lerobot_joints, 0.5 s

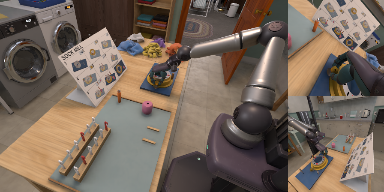R joints 87 52 72 109 -59 26 4, 503 -203 64, 1 0 -100, 99 11 1, 20, tips 15 28 124, 24 63 125, 6 63 125, -10 43 56, -22 42 51. Torso joints 532. Base. Camera 286 516 624, 28 -69 -67, -90 -43 7
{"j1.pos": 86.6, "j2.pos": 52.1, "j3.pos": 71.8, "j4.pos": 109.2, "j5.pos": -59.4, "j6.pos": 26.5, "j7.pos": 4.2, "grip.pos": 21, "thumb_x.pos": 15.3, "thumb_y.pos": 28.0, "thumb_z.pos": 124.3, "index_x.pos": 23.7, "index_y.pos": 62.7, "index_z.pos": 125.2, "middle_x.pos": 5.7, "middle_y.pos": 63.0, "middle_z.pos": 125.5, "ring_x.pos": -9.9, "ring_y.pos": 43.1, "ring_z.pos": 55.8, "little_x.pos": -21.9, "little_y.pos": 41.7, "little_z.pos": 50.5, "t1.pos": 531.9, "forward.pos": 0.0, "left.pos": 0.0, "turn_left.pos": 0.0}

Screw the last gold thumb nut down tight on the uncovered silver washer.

{"j1.pos": 86.0, "j2.pos": 52.3, "j3.pos": 70.2, "j4.pos": 109.6, "j5.pos": -60.4, "j6.pos": 24.9, "j7.pos": 4.8, "grip.pos": 5, "thumb_x.pos": 16.3, "thumb_y.pos": 40.0, "thumb_z.pos": 121.3, "index_x.pos": 22.9, "index_y.pos": 57.6, "index_z.pos": 123.6, "middle_x.pos": 5.6, "middle_y.pos": 57.3, "middle_z.pos": 123.5, "ring_x.pos": -10.0, "ring_y.pos": 43.3, "ring_z.pos": 55.7, "little_x.pos": -21.6, "little_y.pos": 41.8, "little_z.pos": 50.4, "t1.pos": 531.9, "forward.pos": 0.0, "left.pos": 0.1, "turn_left.pos": 0.0}
